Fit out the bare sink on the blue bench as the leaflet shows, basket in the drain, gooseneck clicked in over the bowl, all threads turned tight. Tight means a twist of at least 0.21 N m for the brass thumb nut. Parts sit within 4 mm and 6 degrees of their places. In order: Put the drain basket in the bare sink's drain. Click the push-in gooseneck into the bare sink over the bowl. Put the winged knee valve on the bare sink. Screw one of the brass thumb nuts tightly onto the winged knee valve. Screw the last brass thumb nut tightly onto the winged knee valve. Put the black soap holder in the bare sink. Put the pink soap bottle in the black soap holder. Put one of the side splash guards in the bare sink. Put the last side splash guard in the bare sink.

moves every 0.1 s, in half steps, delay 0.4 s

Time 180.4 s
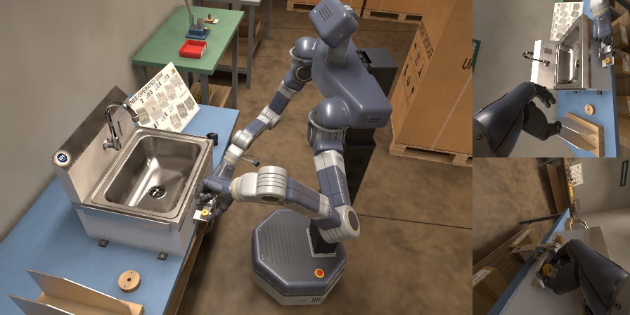C544 R481773486443582507487500401010t514528624i515562625m507544566r490541558l479540553e543749577 L483689397447582478550510414037t515479624i524427625m506427625r490459566l478461560e575700394

R505498498502534501500
R506498496500534500500
R508496497500534500500
R508496497500528500500
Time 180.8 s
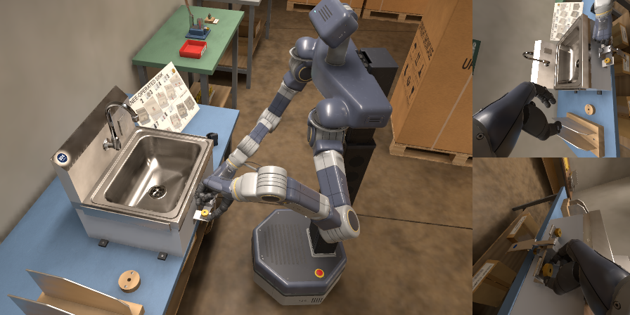C544 R481773487447582522462500408009t512528624i515562625m507544563r490542557l478541551e543749572 L484689397447582478550510414037t515479624i524427625m506427625r490459566l478461560e575700394

R512498493501518498500
R513496491501508498500
R515496492t509527489r499501500
hold
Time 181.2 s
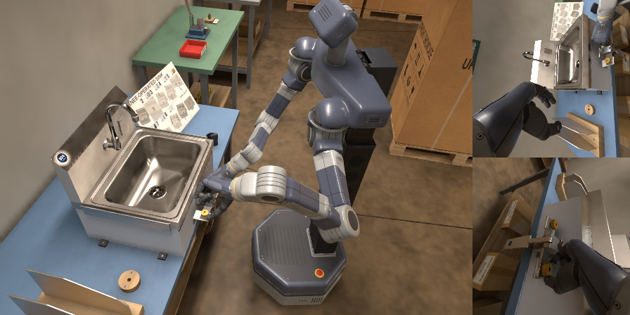C544 R480773487454582534439499421007t512531624i516560625m507545563r490542556l478542551e539747565 L483689397447582478550510414037t515479624i524427625m506427625r490459566l478461560e575700394

hold
R512498493t508521493i504479492
R511500496t503507498i501493498
Rt500499500i500501500
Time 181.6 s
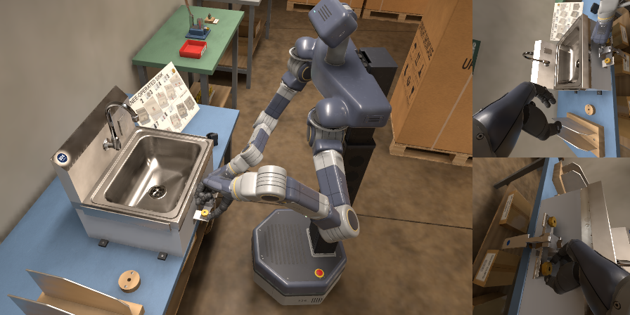C544 R480773488456582538434499425005t512532623i516560625m507545563r490543556l478542551e538746563 L483689397447582478550510414037t515479624i524427625m506427625r490459566l478461560e575700394

Rt500498500i499502500
Rt501497500i500502500
R506496496t501497500i500502500
R508486497t503493500i500508499m500499505r501498504l501498503
R509474495t504493500i500509499m500498507r500499504l500499503
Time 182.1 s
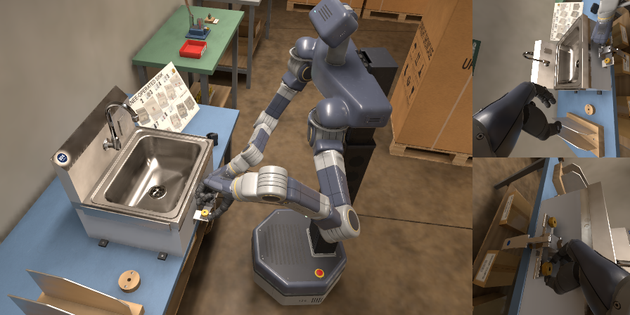C544 R480773488456582537434499425009t511530624i515563625m507545563r489543556l478542551e538746563 L484689396447582478550510414037t515479624i524427625m506427625r490459566l478461560e575700394

R510464494m499498508r500499505l500499504
R512458495t502499500i500502500m499500506r500500502l500499502
R511460496m499501505r500500502l501498504
R509468495t500501501m500501503r500500502
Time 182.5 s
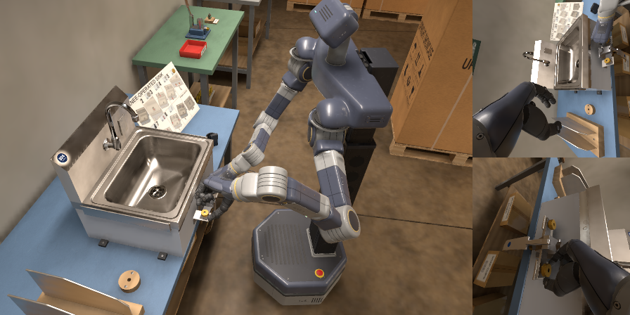C544 R482771487456582537435500424017t513524624i515568625m507544565r490542558l478541553e538746562 L484689396447582478550510414037t515479624i524427625m506427625r490459566l478461560e575700394

R505482498
Rr500500502l501500502
Rr500500502
R502498501
